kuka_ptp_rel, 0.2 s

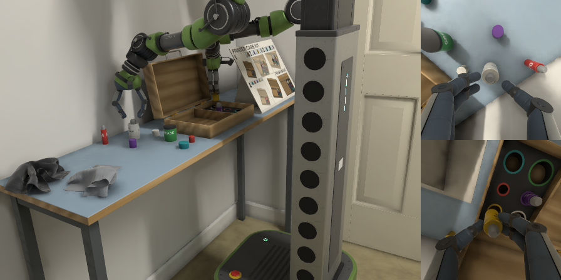R joints -26 -8 90 -42 -86 -84, 395 -155 104, 0 -4 -100, -41 91 -3, 21, tips 0 -18 145, 12 20 146, -12 20 147. L joints -3 -2 83 -35 -56 -119, 485 253 93, 0 0 -100, 71 70 0, 36, tips 0 28 145, 12 -26 147, -12 -26 147. Torso joints 845. Base. Camera -477 1200 443, 53 -78 -33, -84 -54 -4

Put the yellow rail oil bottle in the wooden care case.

R: PTP_REL {A1 0.20, A2 0.10, A3 -1.89, A4 0.19, A5 2.18, A6 0.98}
R: GRIP(6.4)
L: GRIP(36.2)
